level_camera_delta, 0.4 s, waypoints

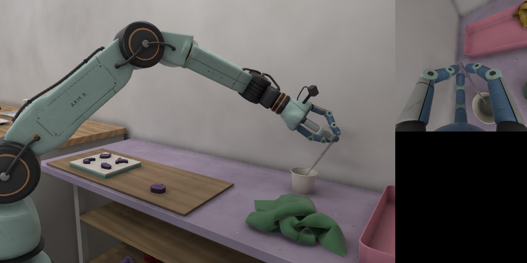R 370 186 804, 83 49 -28, -56 76 -34, 12, tips 0 -14 146, 16 9 147, -10 4 146. Camera 357, 0 22 98, 100 -1 0

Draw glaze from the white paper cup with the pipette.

R489445504499500500498t500500500i498499499m501501500
